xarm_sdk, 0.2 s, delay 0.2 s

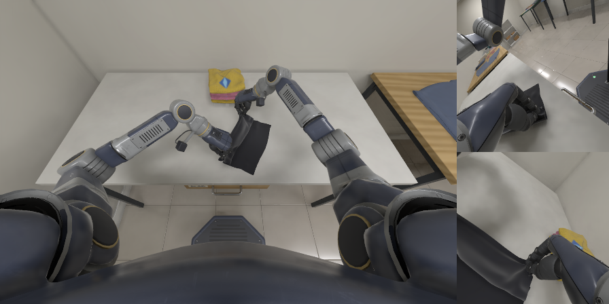R 622 -66 876, 0 -1 -100, 39 92 -1, 0, tips 15 41 125, 23 51 126, 7 51 126, -12 47 122, -28 49 110. L 394 24 874, -2 -5 -100, 25 97 -5, 0, tips 12 -44 122, 22 -48 125, 2 -50 126, -13 -47 122, -27 -49 109. Base. Head 0 60. Camera 101 0 1415, 50 0 -87, 0 -100 0
right.set_servo_cartesian([621.9, -66.5, 875.7, -179.5, -0.1, 157.1])
right.set_gripper_position(0)
right.move_thumb(14.9, 41.3, 125.2)
right.move_index(22.6, 51.2, 125.9)
right.move_middle(6.8, 50.6, 125.8)
right.move_ring(-12.4, 47.2, 122.0)
right.move_little(-28.1, 49.1, 109.7)
left.set_servo_cartesian([393.7, 24.3, 874.2, -176.9, -0.3, 165.5])
left.set_gripper_position(0)
left.move_thumb(11.5, -44.1, 122.3)
left.move_index(21.7, -48.3, 125.0)
left.move_middle(1.5, -49.8, 125.7)
left.move_ring(-12.9, -47.3, 122.0)
left.move_little(-27.2, -49.1, 109.0)
base.move(0.0, 0.0, 0.0)
head.move(-0.1, 60.1)

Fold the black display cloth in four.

right.set_servo_cartesian([630.8, -36.2, 870.5, -179.9, -0.2, 159.3])
right.move_thumb(19.5, 78.9, 104.8)
right.move_index(18.6, 30.6, 115.6)
right.move_middle(5.3, 38.6, 120.5)
right.move_ring(-12.4, 47.1, 122.0)
right.move_little(-28.0, 49.0, 109.7)
left.set_servo_cartesian([398.6, 45.5, 870.2, -177.8, -0.5, 167.3])
left.move_thumb(18.8, -72.8, 106.7)
left.move_index(18.5, -30.0, 115.7)
left.move_middle(4.5, -39.6, 120.3)
left.move_ring(-12.8, -47.1, 121.9)
left.move_little(-27.1, -49.0, 109.0)
head.move(0.0, 59.9)
